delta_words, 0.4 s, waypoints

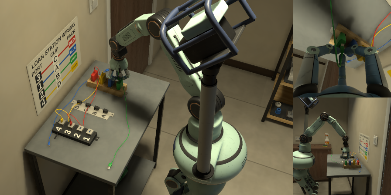R -77 1333 1478, -2 100 9, -94 -5 34, 10, tips 0 -14 133, 11 8 133, -10 6 131. Base. Camera 1435, 4 70 71, 100 -5 0

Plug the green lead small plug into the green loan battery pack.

R left 3 up 3 away 4 tipaway 8 ccw 44 tipleft 5 close 4t500503498i498497498m500500500 B500500500
